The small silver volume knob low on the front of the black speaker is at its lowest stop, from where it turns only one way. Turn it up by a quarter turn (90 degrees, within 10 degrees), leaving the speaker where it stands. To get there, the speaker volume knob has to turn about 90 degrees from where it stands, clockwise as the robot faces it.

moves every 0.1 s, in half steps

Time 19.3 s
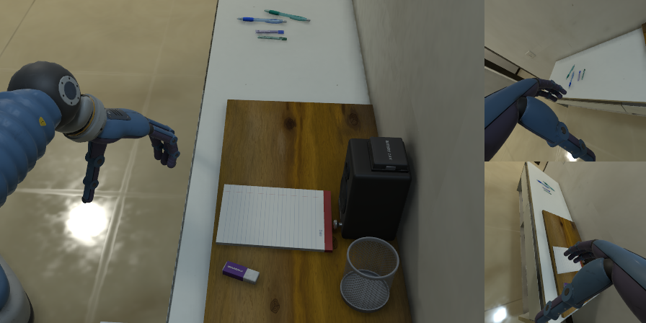C543 R457665416500600500574500568116t515473639i523611642m506611642r489611637e402601283 L453658568500600500426500432116t515527639i523389642m506389642r489388637e324659555

R498496500 L498496500
Ri499500500m500498500
Ri497500500m499475498r500488501
Ri495500500m499442479r499450491
Ri494500500m500434453r500428464
Ri495500500m501457451r502441437
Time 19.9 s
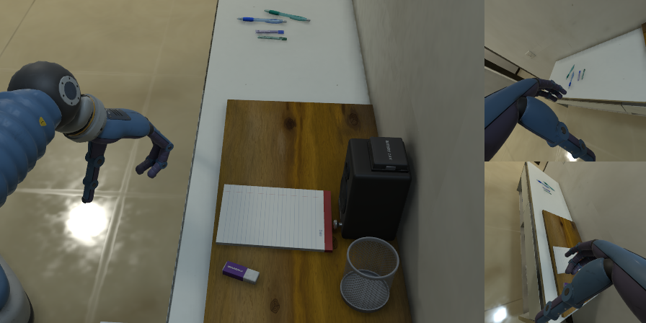C543 R457665416500600500574500568093t515473639i518611642m505550618r489557624e402601283 L453658568500600500426500432116t515527639i523389642m506389642r489388637e324659555

Rm502484465r502474447
Rm501496485
Rm500499492r501500493
Rr500500498
hold
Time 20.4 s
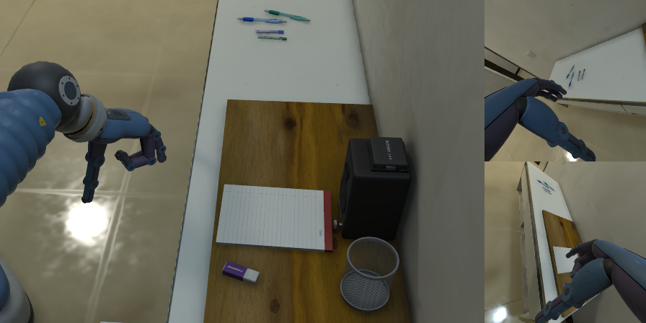C543 R457665416500600500574500568085t515473639i515611642m506534581r491531571e402601283 L453658568500600500426500432116t515527639i523389642m506389642r489388637e324659555

R502498498498498498500
R509498495496496496500e498510502
R513500491495494493500e490524503
R519502488491492489500e487532505
R526504484489490487500e487534507
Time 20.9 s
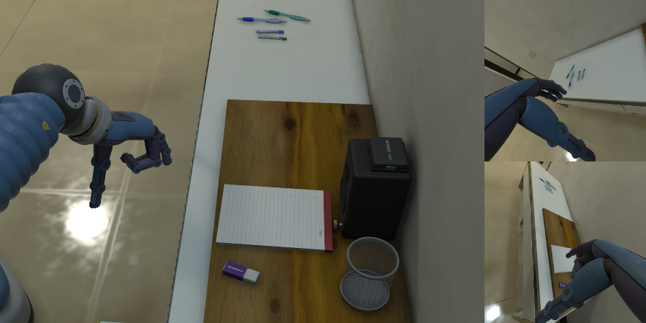C543 R460666414505600496571500571085t515473639i515611642m506534580r491531571e400605283 L453658568500600500426500432116t515527639i523389642m506389642r489388637e324659555

R530506483487488487500e485540509
R532508481485486484500e482548514
R534510481482484482500e482558518
R538512484480482482500e484564522
R538512486480480484500e483570528
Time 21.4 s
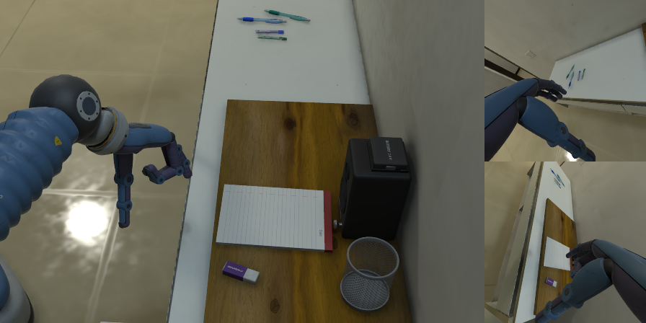C543 R470669409520596483560501580085t515473639i515611642m506534580r491531571e395618287 L453659568500600500426500432116t515527639i523389642m506389642r489388637e324659555

R539512490478478484500e484572535
R537516494476476483500e486576541
R536514500476476483500e489578547
R535516508475474485500e493580552
R535512516475474487500e498578558
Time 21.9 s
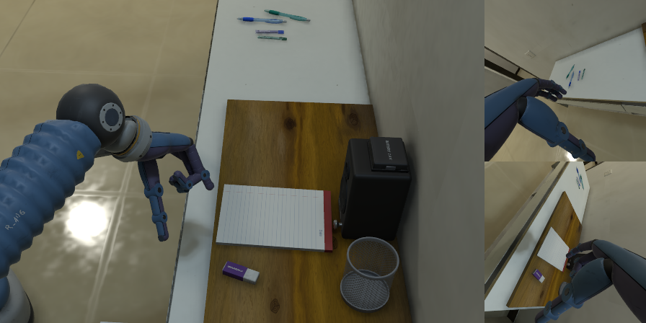C543 R482674407539587469542513590085t515473639i515611642m506534580r491531571e391638298 L453659568500600500426500432116t515527639i523389642m506389642r489388637e324659555

R532512519477474488500e498572560
R530510525477472488500e500570562
R527510531479472490500e502566564
R525506535479474492500e505560567
R522502536481476492500e508552563
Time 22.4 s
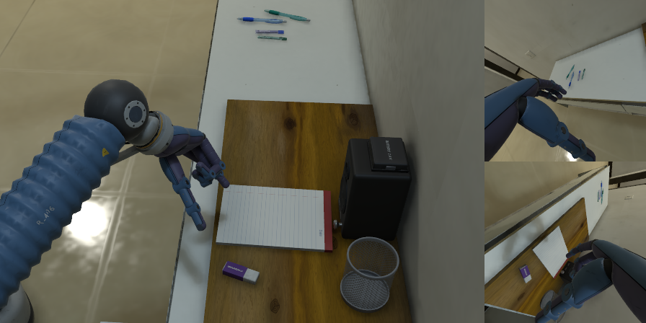C543 R491677414555575464521529593085t515473639i515611642m506534580r491531571e392656314 L453658568500600500426500432116t515527639i523389642m506389642r489388637e324659555

R518502538483476492500e508546559
R517502536486478495500e507540553
R513498533488482495500e507532547
R509496529490486495500e506524541
R506496523492488495500e505518531
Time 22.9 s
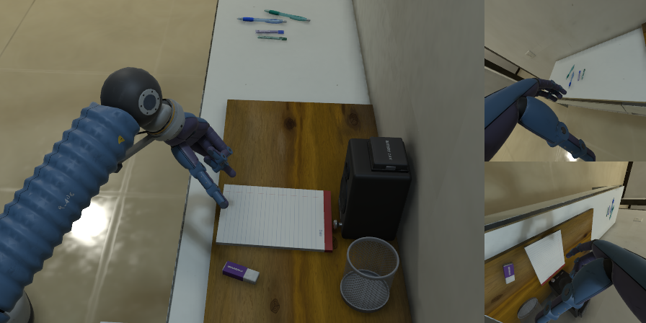C543 R496678423566568466506540591085t515473639i515611642m506534580r491531571e393666328 L453658568500600500426500432116t515527639i523389642m506389642r489388637e324659555

R505494515496492498500e504512520
R501496508498496500500e503508512
hold
hold
hold
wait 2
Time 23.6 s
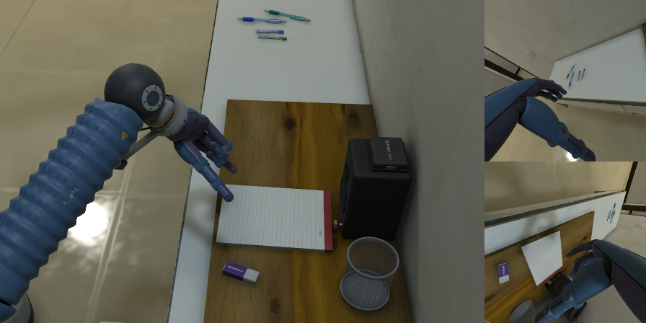C543 R497677426567566467502542591085t515473639i515611642m506534580r491531571e394667331 L453658568500600500426500432116t515527639i523389642m506389642r489388637e324659555

R498492500
hold
hold
hold
R502498500t500502501i500498500
R510500503t500505502i500494500
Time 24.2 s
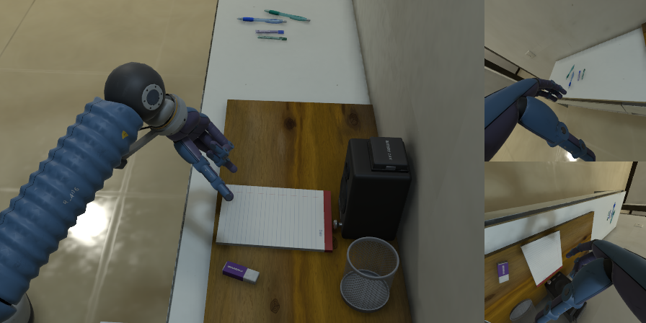C543 R497677426567566467503542591084t515473639i515610642m506534580r491531571e394667331 L453658568500600500426500432116t515527639i523389642m506389642r489388637e324659555

R521502506t500508502i500492500
R529506509t500510502i500490500
R535508512t500510502i500490500
R537506512t500507502i500490500
R537506512t500510500i500490500
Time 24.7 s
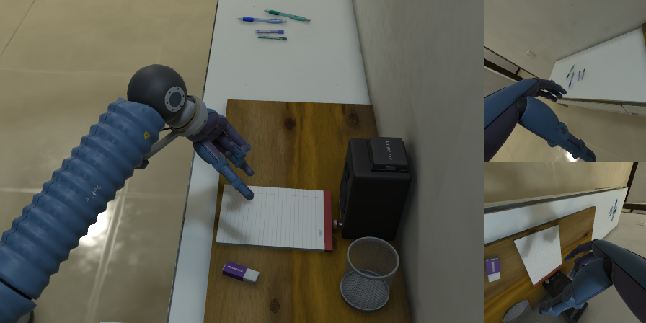C543 R506680428567566467503542591062t515487643i515595642m506534580r491531571e400667334 L453658568500600500426500432116t515527639i523389642m506389642r489388637e324659555

R539506514500500498500t500507499i500490500e521504526
R539506514t500505499i500490500e521504526
R539506514t499504500i500489500e524502524
R537506512t500508498i500489500e526500523
R537506512t500509500i500489500e526500525
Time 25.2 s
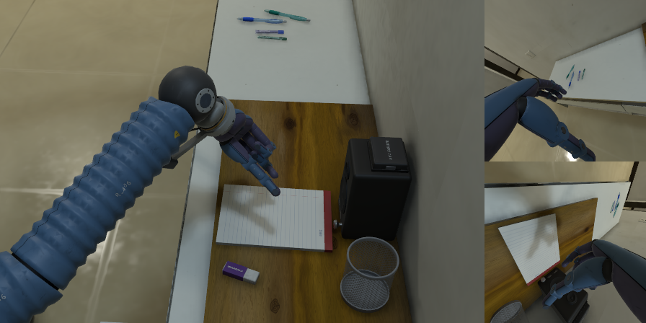C543 R517683432568566467503542591044t515497642i515577642m506534580r491531571e406667340 L453659568500600500426500432116t515527639i523389642m506389642r489388637e324659555

R539506514t500507501i500490500e524500524
R539506512t500508501i500495500e524498524
R537508510t500509501i500495500e524498524
R537510510t500511501i500496500e522500524
R537510510t499512501
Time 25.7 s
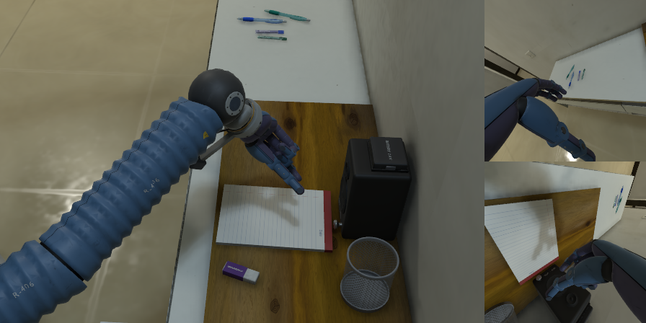C543 R526686435568566467503542591028t515508644i515566642m506535580r491531571e412667347 L453658568500600500426500432116t515527639i523389642m506389642r489388637e324659555

R535512508t499503500i500496499r500500499
R534514503t499502501i500495499m501499497r500501497
R530516499t499502500i500501500m500499501r500501500
R520516496t499504500r500500501
R515514495
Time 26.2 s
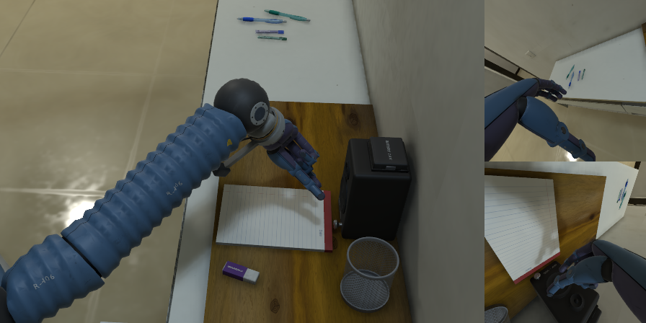C543 R536691435568566467503542591021t516514645i515564642m506536580r491532570e416666350 L453658568500600500426500432116t515527639i523389642m506389642r489388637e324659555

R508508497t499504500
R504504498t499502500i500497499m501498500
Rt499503500i500496499m501498497r500501497
Rt499502500i500500501m500498501r501500500
Ri500500501m500499501r500500501
Rt499504500i500498499m500499498r500500499
